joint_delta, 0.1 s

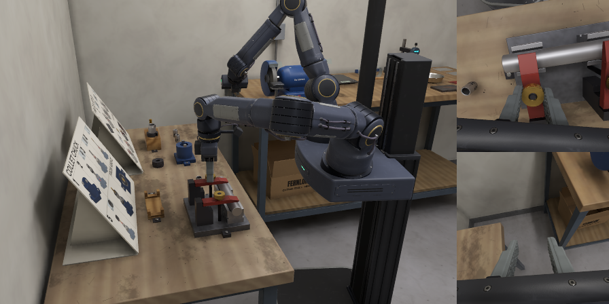R joints -4 18 -23 116 99 -53 126, 388 -486 1048, 6 -73 -69, -100 -8 0, 42. L joints 33 60 64 94 107 -81 -131, 500 167 961, 0 0 -100, 4 100 0, 30. Torso joints 581. Base. Camera 510 1313 1542, -5 -91 -40, -100 6 0

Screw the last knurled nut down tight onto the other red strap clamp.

L499500500500501499496515 B500500500
